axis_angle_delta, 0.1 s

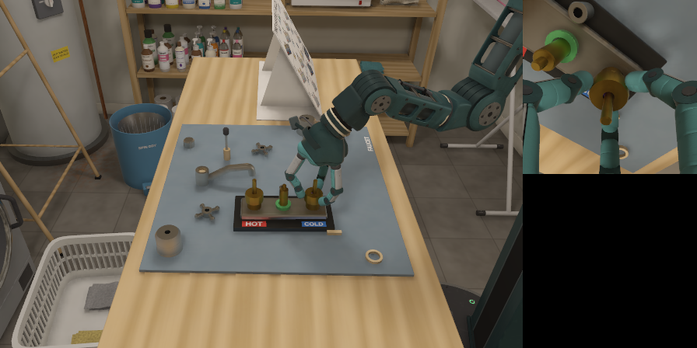R 464 242 72, 8 3 -100, -93 -35 -8, 36, tips 0 -27 152, 22 13 152, -23 13 152. Base. Camera 390 1001 680, 19 -78 -60, -97 -25 1

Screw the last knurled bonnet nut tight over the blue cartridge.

position: 0.0 0.1 0.0; rotation: 0.00 0.00 -1.00 24.7; gripper: 1.8; thumb: 0.0 1.0 -0.4; index: -1.4 -0.8 -0.6; middle: 1.4 -0.8 -0.6
